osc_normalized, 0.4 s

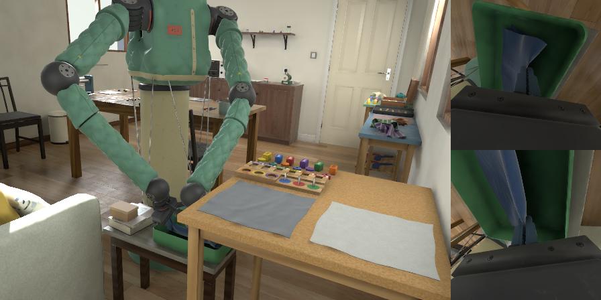R 569 -200 474, -23 33 -91, 53 -75 -41, 3. L 700 -116 493, -24 33 -91, 52 -75 -41, 2. Base. Camera 1707 -587 1151, -84 46 -28, 46 89 5

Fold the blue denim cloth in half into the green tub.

[0.038, -0.050, -0.037, 0.012, 0.021, 0.001, 1.00, 0.035, -0.050, -0.035, 0.019, 0.014, 0.002, 0.99, 0.000, 0.000, 0.000]
